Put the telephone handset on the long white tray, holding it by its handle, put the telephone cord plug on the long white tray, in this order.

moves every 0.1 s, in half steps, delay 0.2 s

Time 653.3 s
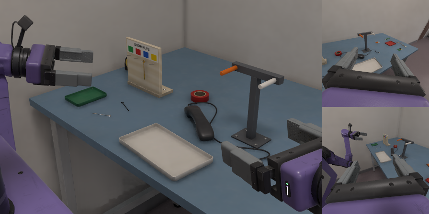C527 R533576371461516591591492541094e552584239 L462587467598515512510513401094e416653422

hold
L509506511496498500500
L523516526489494504500
L542532550480490505500
L556544569473488509500
L568552583467484511500
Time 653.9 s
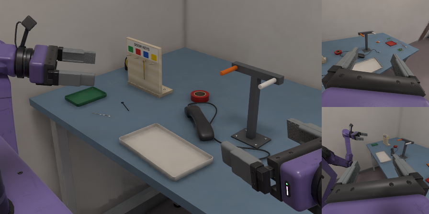C527 R533576371461516591591492541094e552584239 L464588470598517513512510401094e416653422

L576558592462482511500
L579560597462480511500
L580562599461480512500
L579562597461480512500
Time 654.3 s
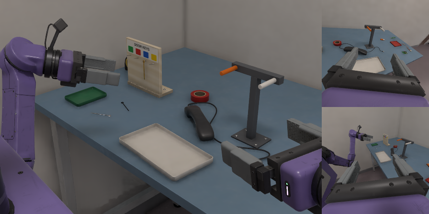C527 R533576371461516591591492541094e552584239 L476597484595525517520491402094e419651425

L579562597461480512500
L572558589464480510500e568468524
L562550577468482510500e581466519
L545534552478488506500e571472509
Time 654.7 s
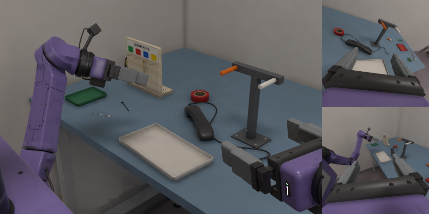C527 R533576371461516591591492541094e552584239 L489607500591536520531471410094e426647430

L526518528489492504500e543482505
hold
hold
hold
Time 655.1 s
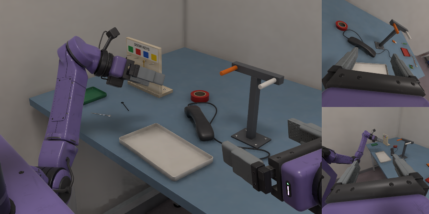C527 R533576371461516591591492541094e552584239 L497613509588542521538461416094e437642432

hold
Le522496494
Le553490487
Le582480481
Le594470478
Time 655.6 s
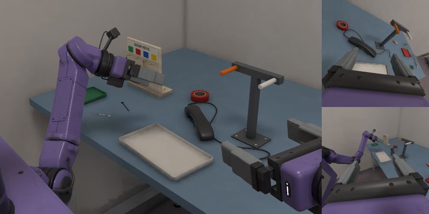C527 R533576371461516591591492541094e552584239 L497613509588542522539462416094e439642432

Le594460478
Le592452478
Le585444479
Le581436479
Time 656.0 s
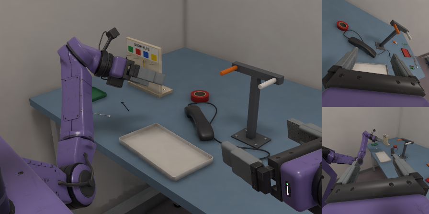C527 R533576371461516591591492541094e552584239 L496613509588542522539462416094e453638428

Le576428480
Le573418482
Le567408483
Le561398485
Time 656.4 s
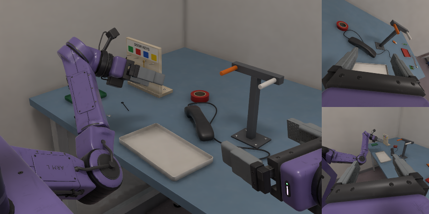C527 R533576371461516591591492541094e552584239 L496613509588541522539462416094e467628425

Le554384484
Le542374489
Le531370489
Le514362496
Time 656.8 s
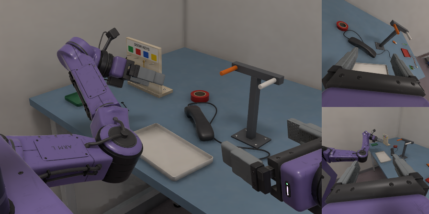C527 R533576371461516591591492541094e552584239 L496613509588541522539461416094e478611422

Re500500500 Le499360498
Le484344500
Le472338503
L504498495499502503500
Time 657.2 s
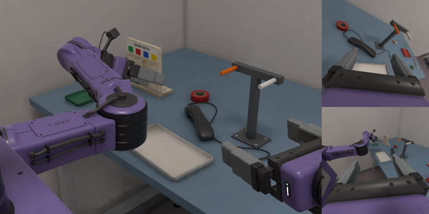C527 R533576371461516591591492541094e552584239 L496613509588542522539462416094e482592421

Le485456502
hold
hold
hold
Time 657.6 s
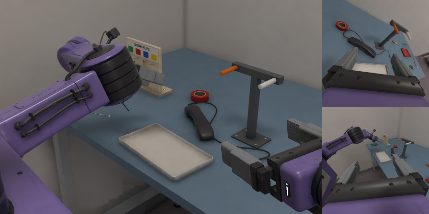C527 R533576371461516591591492541094e552584239 L497613509588542521538462416094e478572421

hold
Le489476502
L498500501e469442507
L498500501e446410511
Le429402514
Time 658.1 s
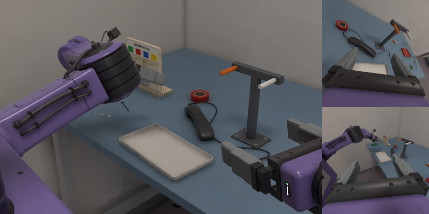C527 R533576371461516591591492541094e552584239 L497613509588542521539462416094e477570421

Le417404517
Le409414520
Le400422523
Le391434524
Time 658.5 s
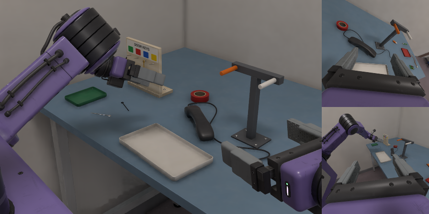C527 R533576371461516591591492541094e552584239 L497613509588542521539461416094e467555424

Le384446525
L499498498e392462523
Le428480515
hold
